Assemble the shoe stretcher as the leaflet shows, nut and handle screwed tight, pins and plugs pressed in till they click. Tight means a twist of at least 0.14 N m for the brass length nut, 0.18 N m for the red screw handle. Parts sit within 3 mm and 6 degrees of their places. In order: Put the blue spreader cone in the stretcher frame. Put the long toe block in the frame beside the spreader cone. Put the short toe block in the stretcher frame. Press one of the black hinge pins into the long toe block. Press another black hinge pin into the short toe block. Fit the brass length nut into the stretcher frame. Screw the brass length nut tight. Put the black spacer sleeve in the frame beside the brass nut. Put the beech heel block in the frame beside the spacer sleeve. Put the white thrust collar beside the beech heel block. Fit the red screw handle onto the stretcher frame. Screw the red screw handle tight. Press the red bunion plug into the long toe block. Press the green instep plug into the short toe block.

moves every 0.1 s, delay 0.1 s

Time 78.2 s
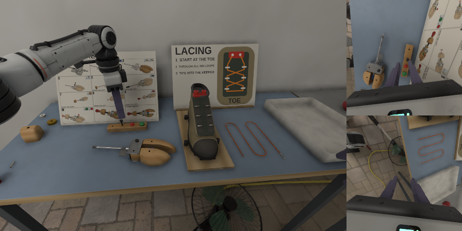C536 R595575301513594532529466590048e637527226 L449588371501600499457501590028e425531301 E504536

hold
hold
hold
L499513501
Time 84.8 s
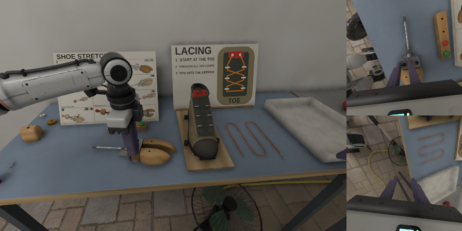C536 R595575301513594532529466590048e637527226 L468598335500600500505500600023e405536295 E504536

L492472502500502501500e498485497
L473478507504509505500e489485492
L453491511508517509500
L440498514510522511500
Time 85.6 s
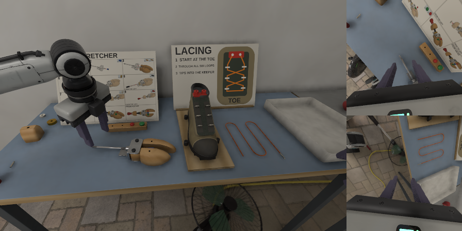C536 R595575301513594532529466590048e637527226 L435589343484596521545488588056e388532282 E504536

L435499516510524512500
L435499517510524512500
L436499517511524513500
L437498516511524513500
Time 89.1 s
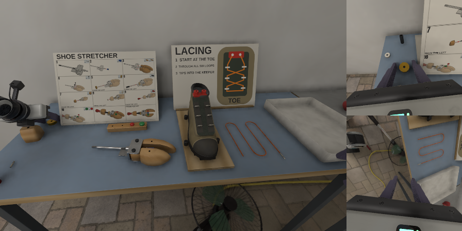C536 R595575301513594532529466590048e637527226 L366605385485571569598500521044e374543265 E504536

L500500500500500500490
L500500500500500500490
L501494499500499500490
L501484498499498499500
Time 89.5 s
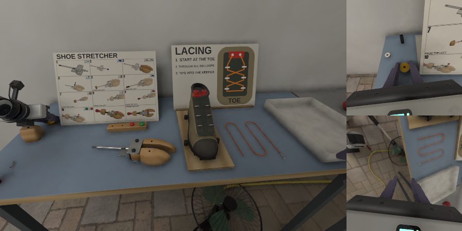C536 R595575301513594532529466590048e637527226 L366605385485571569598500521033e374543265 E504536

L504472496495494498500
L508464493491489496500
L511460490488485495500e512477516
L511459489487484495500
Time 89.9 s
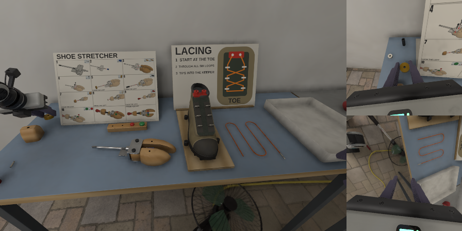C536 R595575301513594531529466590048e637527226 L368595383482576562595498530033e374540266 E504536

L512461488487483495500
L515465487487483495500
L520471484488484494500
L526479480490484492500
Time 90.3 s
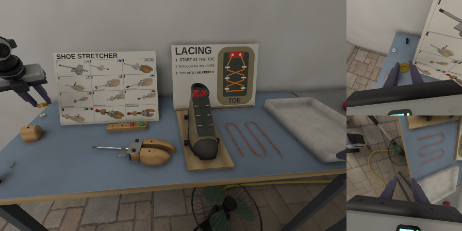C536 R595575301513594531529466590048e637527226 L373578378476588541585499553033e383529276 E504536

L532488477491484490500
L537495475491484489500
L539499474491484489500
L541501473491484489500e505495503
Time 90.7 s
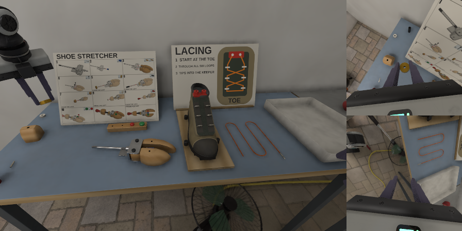C536 R595575301513594531529466590048e637527226 L387572368481595523569496572033e388525281 E504536

L541502473491484488500
L541501473491484488500
L541502473491484488500
L540504474492484489500
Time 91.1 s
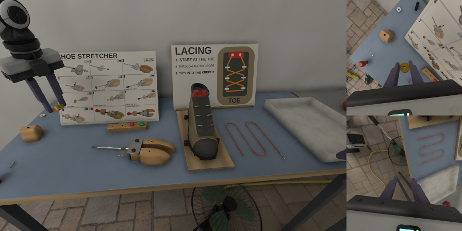C536 R595575301513594531529466590048e637527226 L404572357494600508549496587033e389524281 E504536

L537510477492484488500
L533519480494484487500e490510493
L530527484496484486500
L527533486497484486500
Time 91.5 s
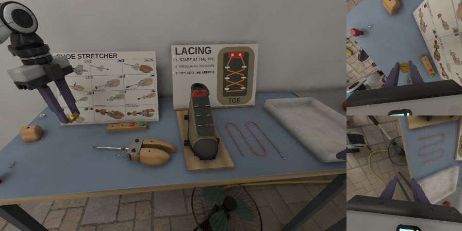C536 R595575301513594531529466590048e637527226 L420577347511599498526499597033e387527280 E504536

L521533489497486488500
L512529494498491492500
L506519497500496496500
L503508499500498498500
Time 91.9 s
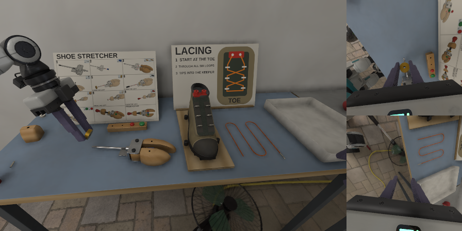C536 R595575301513594531529466590048e637527226 L429590342527596498506500600033e381535275 E504536

hold
L499500500
hold
hold
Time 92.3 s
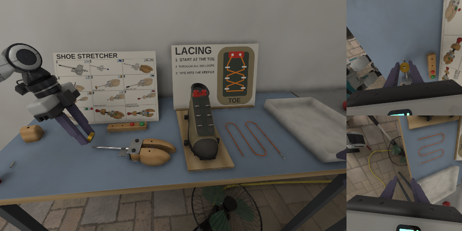C536 R595575301513594532529466590048e637527226 L430592342529596499504500600033e380536275 E504536

hold
L490506501
L482512501500501500500
L487517501
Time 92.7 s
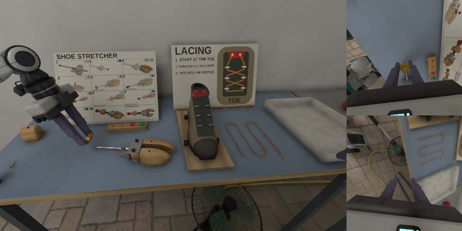C536 R595575301513594532529466590048e637527226 L427594342529596499505500600033e380536274 E504536

L496520501
L501517500e500501500
L503511499
L504503500
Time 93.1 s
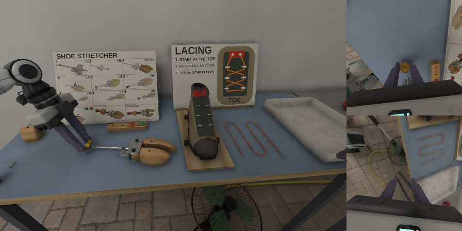C536 R595574301513594531529466590048e637527226 L425601342529596498505500600033e379538273 E504536

L505501500
L505500500
L504500500
L503500500
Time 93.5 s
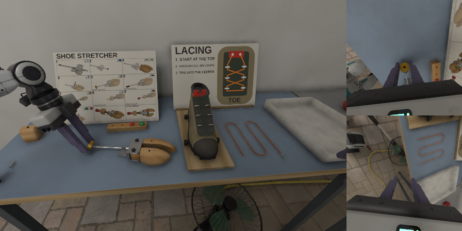C536 R595574301513594532529466590048e637527226 L427602342529596498505500600033e379538274 E504536

hold
L502501500500500497500
L502502500500500494500
L501503499499500489500
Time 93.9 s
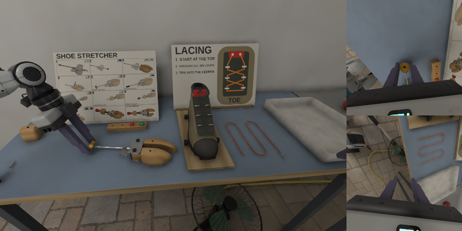C536 R595574301513594532529466590048e637527226 L428602342531595498505500600033e379539274 E504536

L501502499499500485500
L501502500499500484500
L502501500499500484500
L502501500499500484500
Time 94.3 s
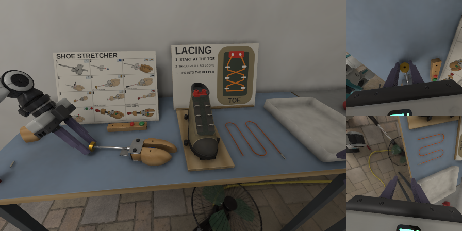C536 R595574301513594532529466590048e637527226 L429603342551586497506500600033e378543271 E504536

L502501500499499484500
L503500500499499487500
L503500500500500490500
L504500500500500494500
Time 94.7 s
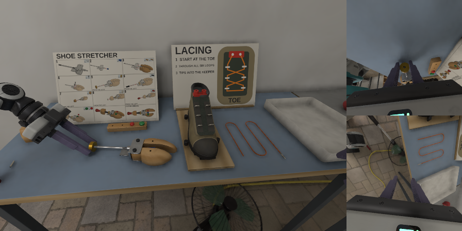C536 R595574301513594532529466590048e637527226 L430604342569573496505500600033e377547270 E504536

L505499500500500498500
hold
hold
hold
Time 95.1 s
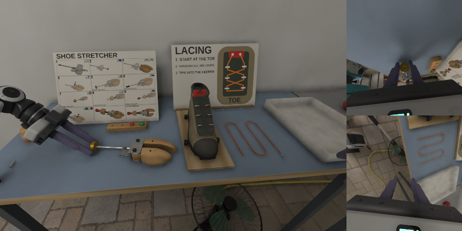C536 R595574301513594532529466590048e637527226 L431604342571570496505500600033e377548270 E504536

L513500499
L525500498
L530500498e502498503
L530499498e503497505
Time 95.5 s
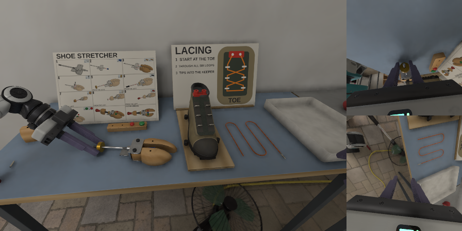C536 R595574301513594531529466590048e637527226 L438604342571571496505500600033e377549270 E504536

L530499498e503499504
L530500498e504501505
L527499498e505501507
L522499499e504501505
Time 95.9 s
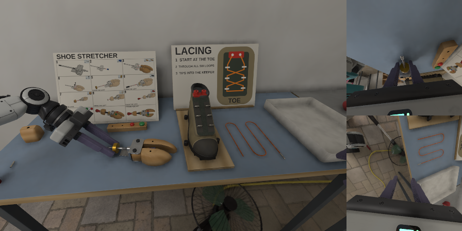C536 R595575301513594532529466590048e637527226 L452604341571571496505500600033e379549272 E504536

L516499499e503500504
L510499499
hold
L501499500
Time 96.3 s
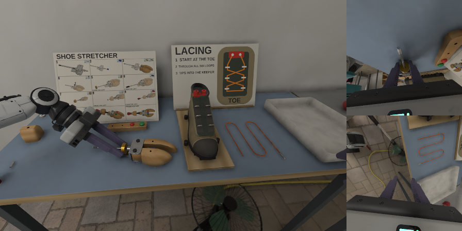C536 R595575301513594531529466590048e637527226 L458604340571571496505500600033e380548274 E504536

L500499500500500499500
hold
hold
hold
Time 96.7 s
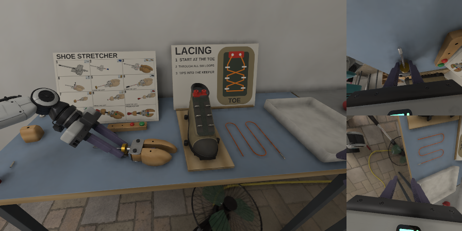C536 R595575301513594531529466590048e637527226 L458604340571570496505500600033e380549274 E504536

hold
L500498500
hold
L500498500
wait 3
R500500500500500500540 L500499500500500499512
hold
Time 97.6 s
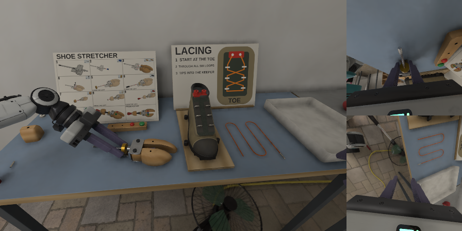C536 R595575301513594531529466590048e637527226 L458604340571571496505500600033e380548274 E504536

hold
hold
L500499500500500500500
hold
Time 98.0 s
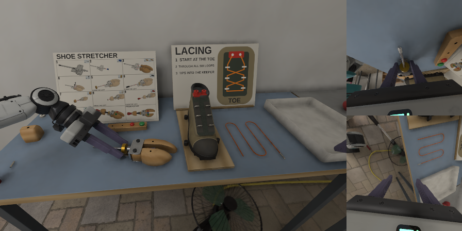C536 R595575301513594531529466590088e637527226 L458604341571570496505500600045e380548274 E504536

R492496502499506499500 L497493500
R478490507497517499500 L493480500
R465485511495525498500 L492475502503499502500
R457483513494530497500 L496481504507498505500
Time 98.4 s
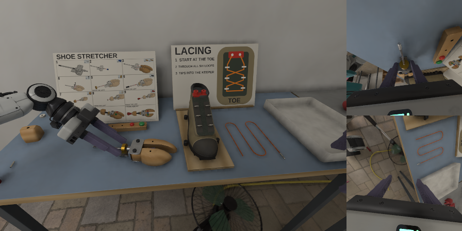C536 R590573302517595528539468586088e633518233 L456600341571570497505500600045e379547274 E504536

R453487513494533498500e445450556 L500489507513496510500
R450494513494534500500e442464550 L502495509520494515500
R448498513494533502500e443478546 L504497510523493518500
R446500514494533502500e445489542 L505497511524492518500
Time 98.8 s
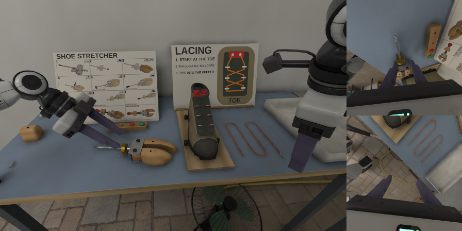C536 R570567308529595506575473561088e610497258 L456594343559579515501481598045e376542269 E504536

R446501514494533502500e446497537 L505496511525492518500
R446501514494533502500 L505496511525492518500
R446500515495533503500 L506494510522493516500
R445500516495533504500 L505494509518495513500
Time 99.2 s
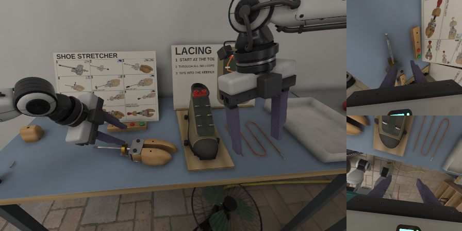C536 R546567314524595482596479518088e585495275 L458593348532580551500446584045e376539269 E504536

R444500516496534505500 L502496506512496508500
R444500517497534506500 L500498503505498504500
R444500518498533506500
R443500519498533507500 L500500500500500500500
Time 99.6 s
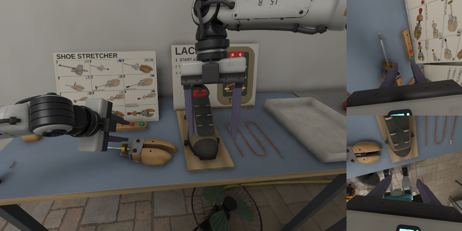C536 R521567320505594468594485470088e567502284 L459591350519572567504432573045e379539273 E504536

R443500519498534507500
R444499520498534507500
R448508520499534507500e485509503
R455523519501534507500e503503502
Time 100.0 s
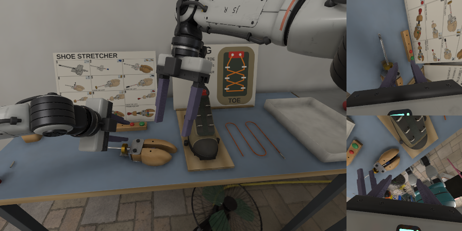C536 R496567328479592468568490428088e553510288 L459591350518572567504432573045e379539273 E504536

R461535518502534507500e515500501
R465540518503534508500e516499501
R469541517504532507500
R474539515504528506500
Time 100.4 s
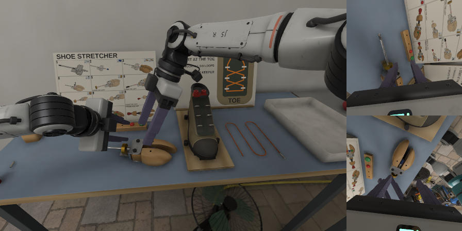C536 R477581335458589485525496403088e555511289 L459591350519572567504432573045e379539273 E504536

R483536511503520504500
R493534506502510502500
R499529503
R501521501
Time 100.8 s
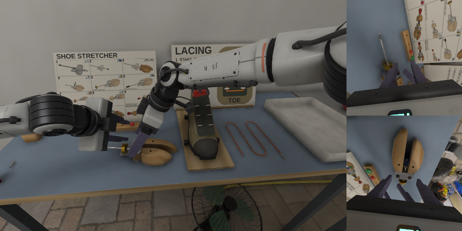C536 R468597339451587502495500400088e554513290 L459590350519572567504432573045e379539273 E504536

R502513500
R501506500
hold
hold
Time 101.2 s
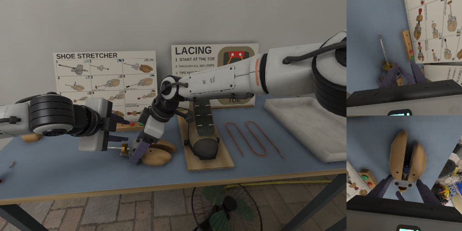C536 R469603340451587503495500400088e554517291 L459590350519572567504432573045e379539273 E504536

hold
hold
hold
L500501500
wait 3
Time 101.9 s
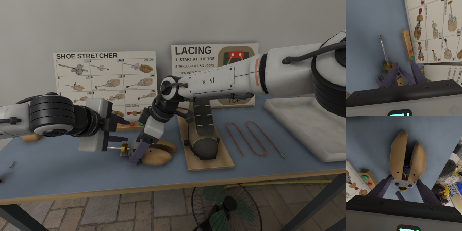C536 R469603340451587503495500400088e554516291 L459591350519572567504432573045e379539273 E504536

R500500500500500500460 L500500500500500500460
R500500500500500500460 L500500500500500500460
R500500500500500500460 L500500500500500500460
R500500500500500500460
R500500500500500500490
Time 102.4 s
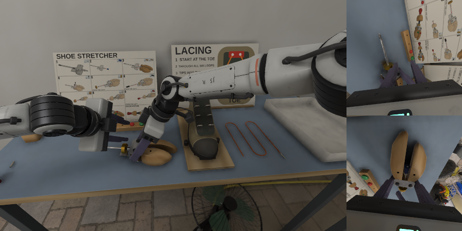C536 R469603340451587503495500400068e554516291 L459591350519572567504432573045e379539273 E504536

R500500500500500500490
R500500500500500500490 L500500500500500500468
hold
hold
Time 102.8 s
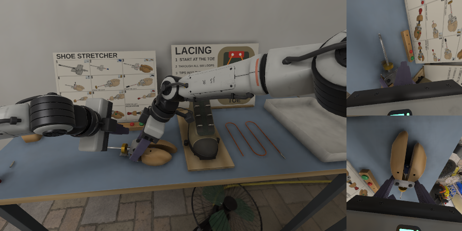C536 R469603340450587503495500400068e554516291 L459591350519572567504432573000e379539273 E504536

hold
L500506496e498498498
L500516489
L501520493
L502520505
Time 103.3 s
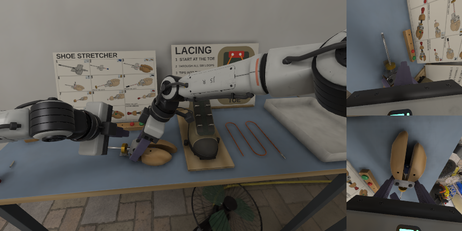C536 R469603340450587503495500400068e554516291 L459594348519572567504432573000e378539272 E504536

L502517513
L502514513
L502511507
L501508499
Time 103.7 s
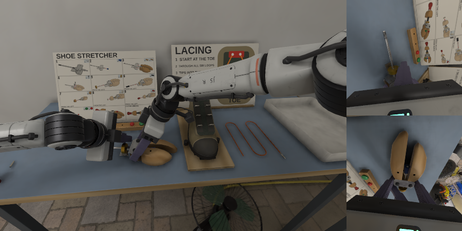C536 R469603340450587503495500400068e554516291 L460601352518572566504432573000e381542275 E504536

L499502492
L498496486
L497492483
L496488484
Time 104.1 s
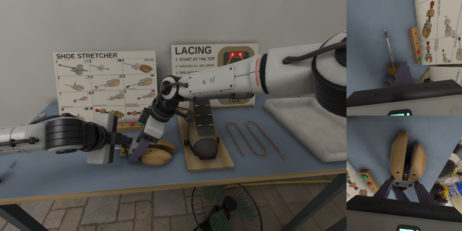C536 R469603340450587503495500400068e554516291 L460602350519572567504432573000e380542274 E504536

L497489488
L498491498
L500497507
L502507514
